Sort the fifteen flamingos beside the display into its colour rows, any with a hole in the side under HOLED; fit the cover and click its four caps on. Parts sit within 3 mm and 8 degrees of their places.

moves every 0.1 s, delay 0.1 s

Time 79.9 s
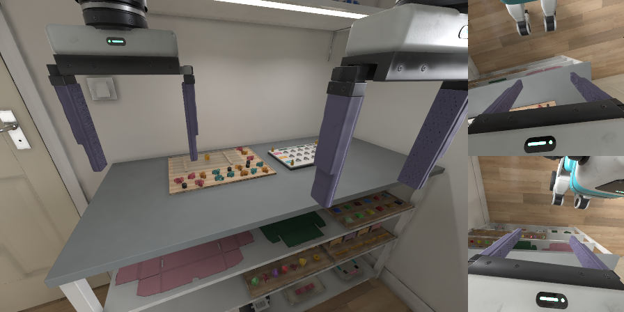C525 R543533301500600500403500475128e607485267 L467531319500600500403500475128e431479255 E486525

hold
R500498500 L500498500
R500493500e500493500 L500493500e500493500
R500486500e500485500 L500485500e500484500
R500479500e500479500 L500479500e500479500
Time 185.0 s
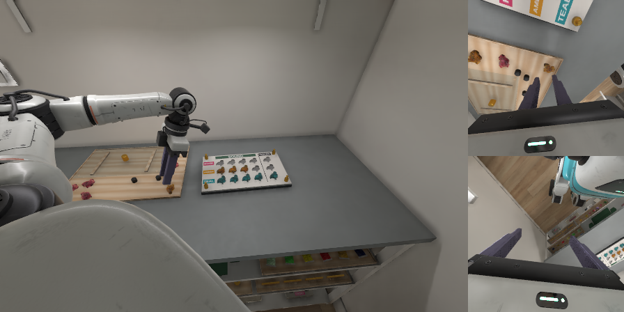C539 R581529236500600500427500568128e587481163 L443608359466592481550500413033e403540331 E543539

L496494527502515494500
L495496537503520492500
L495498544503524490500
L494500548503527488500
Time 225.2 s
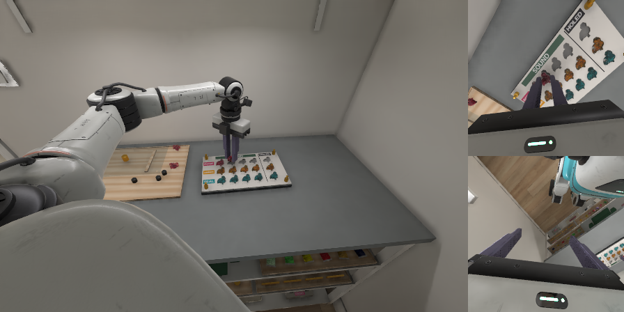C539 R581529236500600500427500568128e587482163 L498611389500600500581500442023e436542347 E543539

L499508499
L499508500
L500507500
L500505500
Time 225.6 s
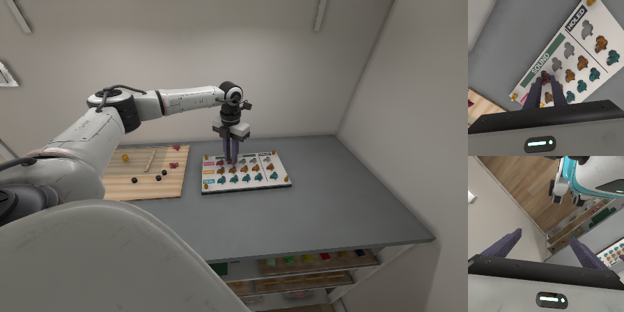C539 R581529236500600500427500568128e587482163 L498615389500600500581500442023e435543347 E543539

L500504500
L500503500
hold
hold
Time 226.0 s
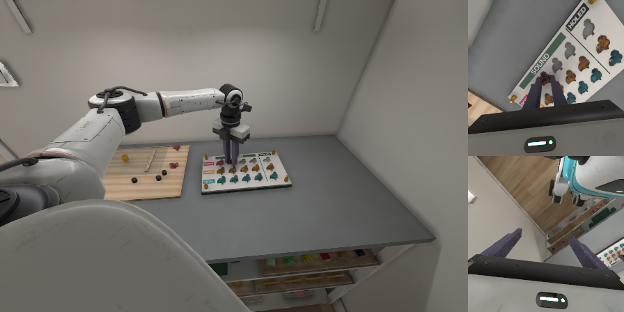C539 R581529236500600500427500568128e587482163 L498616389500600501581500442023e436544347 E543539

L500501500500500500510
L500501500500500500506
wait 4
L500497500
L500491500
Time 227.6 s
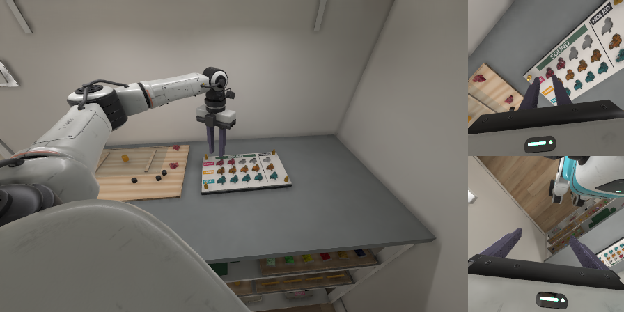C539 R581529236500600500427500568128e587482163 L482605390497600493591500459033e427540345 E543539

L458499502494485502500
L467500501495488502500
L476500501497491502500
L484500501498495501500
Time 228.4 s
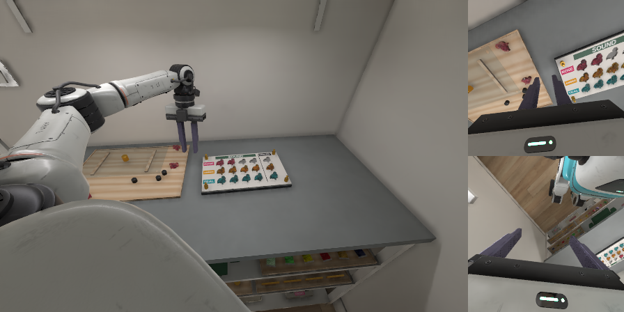C539 R581529236500600500427500568128e587482163 L458604391498598482599500488033e418540341 E543539

hold
hold
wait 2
L496500497501499500500
L490500494501497500500
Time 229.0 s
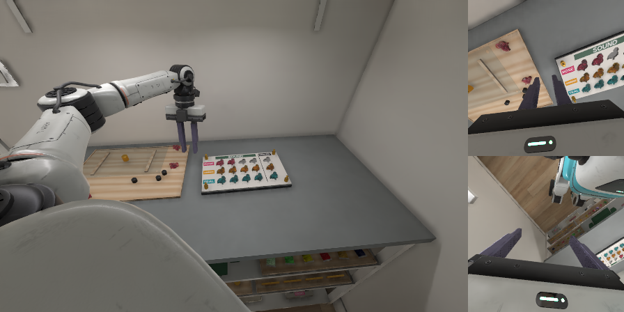C539 R581529236500600500427500568128e587482163 L458604391498598482599500488033e418540341 E543539

L481500490501493500500
L474500486501491500500
L465500481502488500500
L458500477503485500500
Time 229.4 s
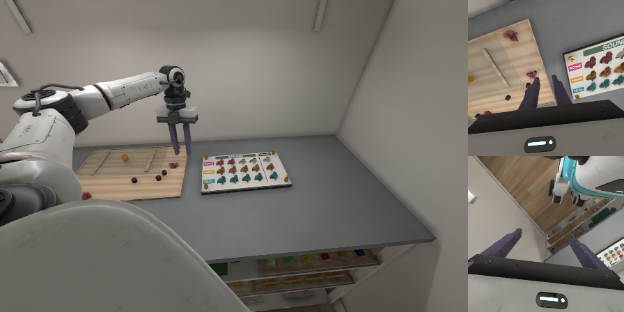C539 R581529236500600500427500568128e587482163 L451604387499599483600500497033e409540336 E543539

L452500474503483500500
Re500501500 L450501473503482501500e461500456
L449501473503482501500e466503454
L449501473503482501500e470502453
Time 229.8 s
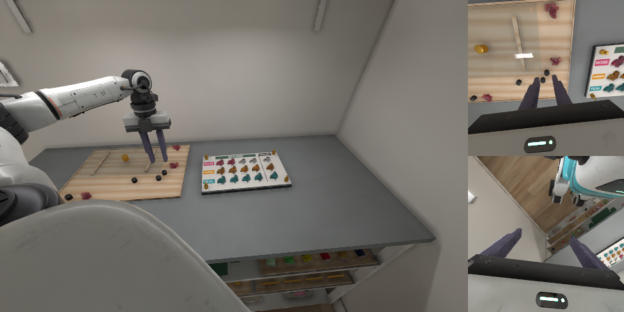C539 R581529236500600500427500568128e587482163 L431604376502599489598500521033e392538319 E543539

L448500472502482501500e475500452
L449500472502482501500e480499453
L449501473502482502500e484500454
L449502473502483503500e488500456
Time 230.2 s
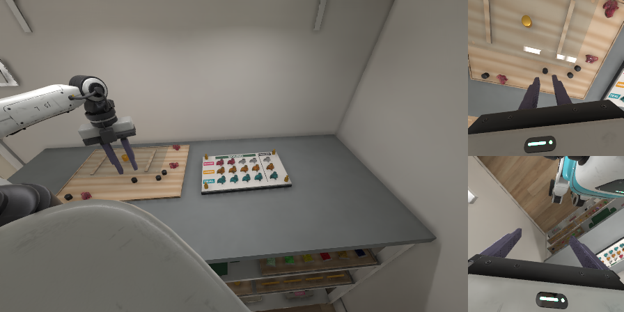C539 R581529236500600500427500568128e587482163 L408605364503600494588500547033e380539297 E543539

L452504475502484502500e492500460
L458507478502486502500e495499467
L466512482501488502500e496501475
L474515487501491502500e498502482
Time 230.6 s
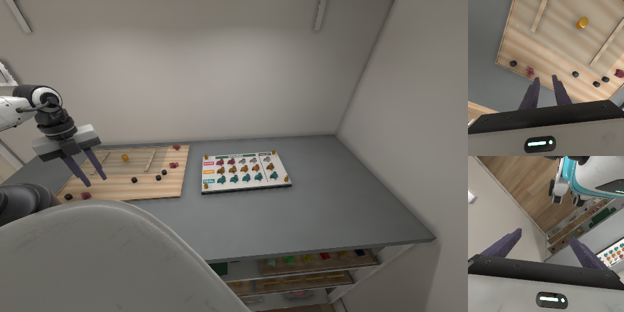C539 R581529236500600500427500568128e587482164 L388606353501600498574500567033e376539280 E543539

L482515491501494501500e500505488
L489513494500497501500
L494509497500498501500
L497505499
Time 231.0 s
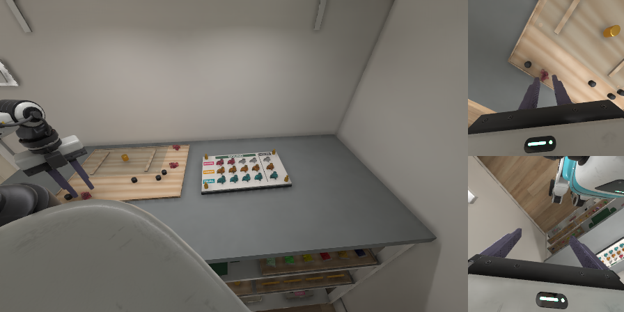C539 R581529236500600500427500568128e587481164 L379613348500600500567500574033e376540274 E543539

L499502500
L500501500
hold
hold
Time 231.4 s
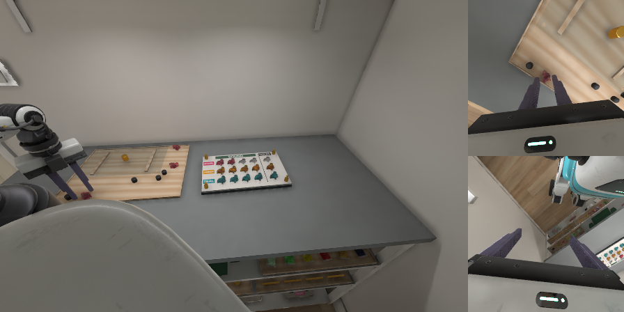C539 R581529236500600500427500568128e587482163 L378614348499600500566501575033e376541273 E543539

hold
L501503500
L501506500501499499500
L501507501
L500507500
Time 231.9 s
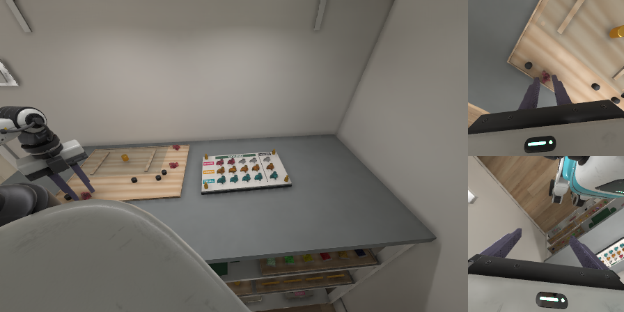C539 R581529236500600500427500568128e587482163 L378616348500600500565499576033e376541273 E543539

L500506500
L500504500
hold
hold
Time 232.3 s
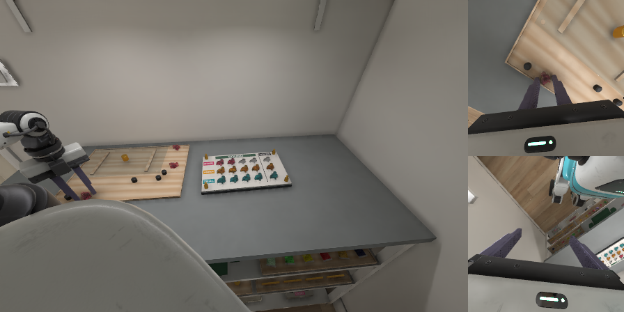C539 R581529236500600500427500568128e587482163 L379618348500600501565499576033e376542273 E543539

L500500500500500500467
hold
hold
hold
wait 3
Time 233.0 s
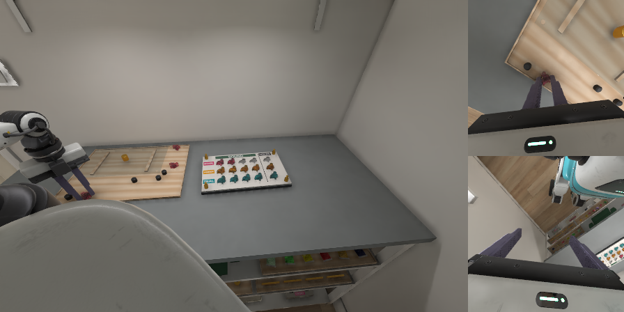C539 R581529236500600500427500568128e587482163 L379618348500600501565499576023e376542273 E543539

hold
L500497500
L500493500
L500488500
L501484500
L505482501500501500500e500498502
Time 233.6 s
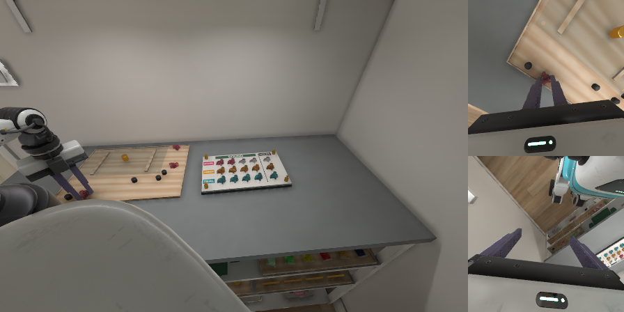C539 R581529236500600500427500568128e587482163 L379615348500600501565499576023e376541273 E543539

L510483503500503501500
L520486506499506500500
L530488509499509500500
L541491513500512500500e501499519
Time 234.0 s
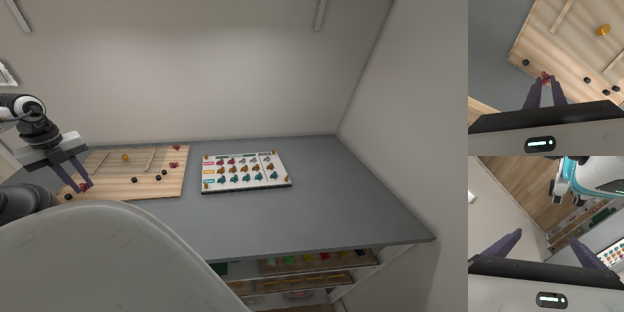C539 R581529236500600500427500568128e587482164 L383608349500600500569500573023e376539275 E543539

L549494515500515500500e502502525
L555497517500517499500e505501531
L558499518500517499500e507500537
L558500518500517499500e510501540
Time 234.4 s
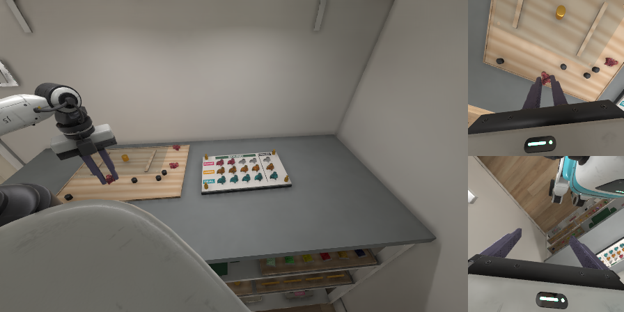C539 R581529236500600500427500568128e587482163 L404605356500600500583500556023e377539286 E543539

L558500518500517500500e513501543
L558500517500518500500e517500544
L558500517500518499500e521500545
L558501518500517499500e525501544
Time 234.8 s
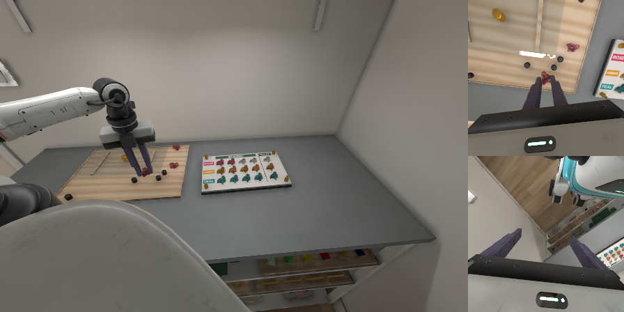C539 R581529236500600500427500568128e587482163 L429605364499600500595501532023e383539305 E543539

L559500518501517499500
L558500518501517499500
L558500518500518500500
L558500518500518500500
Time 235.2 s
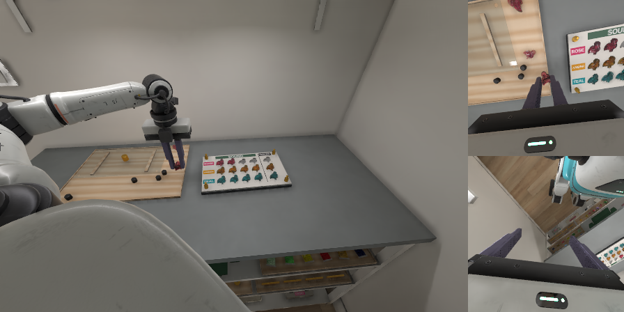C539 R581529236500600500427500568128e587482163 L455605371500600500600500506023e396539324 E543539

L558500517501517499500
L558500517501517499500
L558500518501517499500
L558500518501517500500e553498523
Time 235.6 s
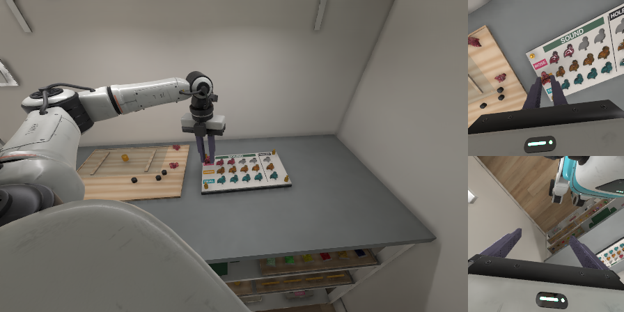C539 R581529236500600500427500568128e587482163 L481605379500600500598500479023e417540340 E543539

L557500518501517500500e555497519
L553501517501516499500e553499513
L547505515501514499500
L538508512501512499500
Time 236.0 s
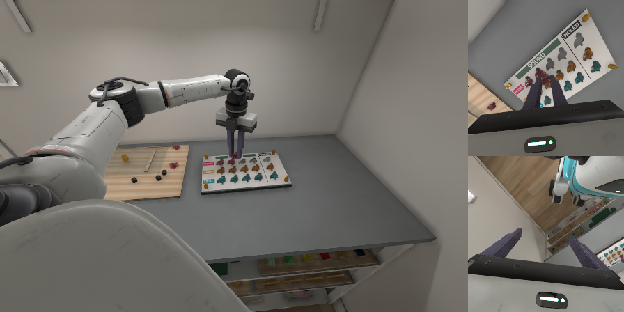C539 R581529236500600500427500568128e587482163 L505605386500600499589500455023e441539348 E543539

L529510509501509500500
L519510507501506500500
L511509505
L506506503500502499500
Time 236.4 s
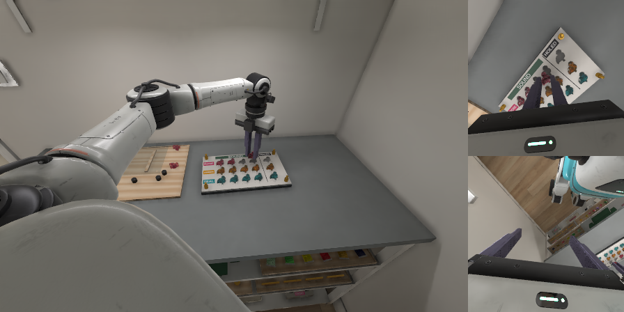C539 R581529236500600500427500568128e587482163 L519609390500600500582500443023e456541349 E543539

L503503501
hold
hold
hold
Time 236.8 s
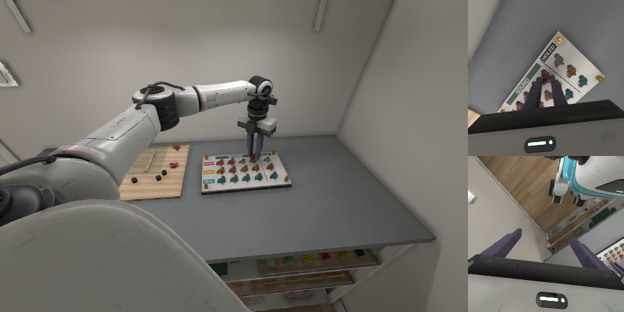C539 R581529236500600500427500568128e587482163 L521611391501600500581499441023e458542349 E543539

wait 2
L499503500
L499507500501499501500
L499509500
L500508500
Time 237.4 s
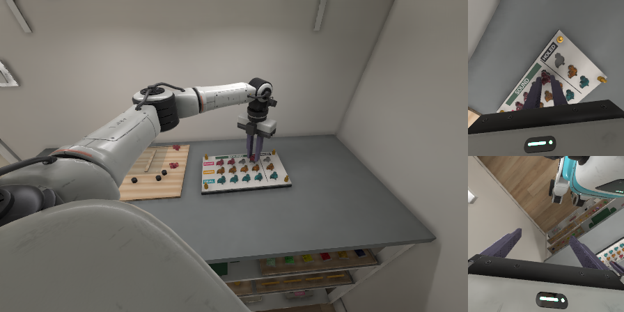C539 R581529236500600500427500568128e587482163 L520613391500600501581501442023e458542349 E543539

L500506500
L500505500
L500504500
L500503501
